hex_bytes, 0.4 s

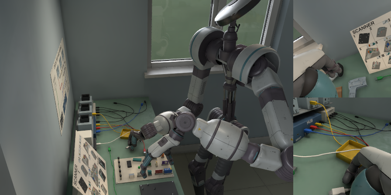R -107 1192 1454, -40 91 -11, -18 4 98, 12, tips 24 35 134, 26 81 135, 9 54 93. L 55 858 911, 0 100 0, 89 0 46, 119, tips 21 14 152, 30 -130 154, 6 -130 154. Base. Camera 1911, 0 49 87, 100 -1 0

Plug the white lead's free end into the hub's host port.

8177F8808800800800E618018138078057E97FC800800800800800800800800800000800800800800800800800800800800800800
